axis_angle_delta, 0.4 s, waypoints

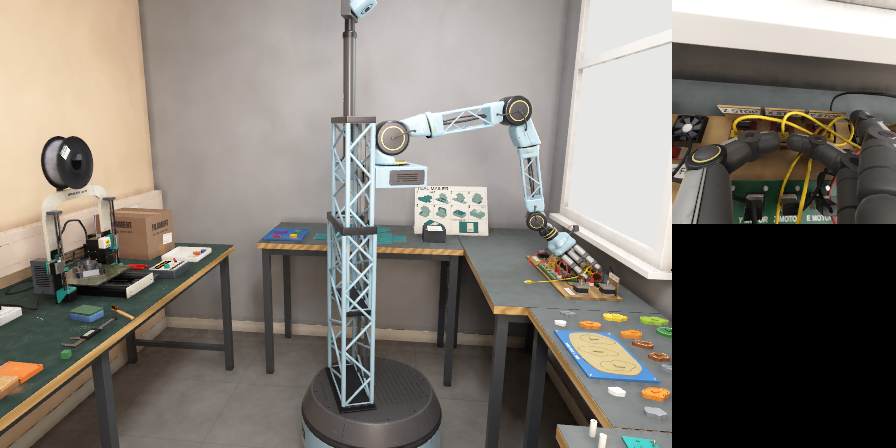R 865 -158 49, 66 -29 -69, -34 -94 7, 6, tips 0 -16 159, 30 95 177, 0 13 161, -30 95 177. Base. Camera -506 -1774 635, 19 96 -21, 98 -19 0

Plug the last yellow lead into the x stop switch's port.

position: 0.1 0.0 0.1; rotation: 0.57 0.82 0.07 0.2; gripper: 0.0; thumb: 0.0 0.6 -0.5; index: 0.0 2.0 -1.2; middle: 0.0 -0.9 -0.6; ring: 0.0 2.0 -1.2
base: 0.0 0.0 0.0
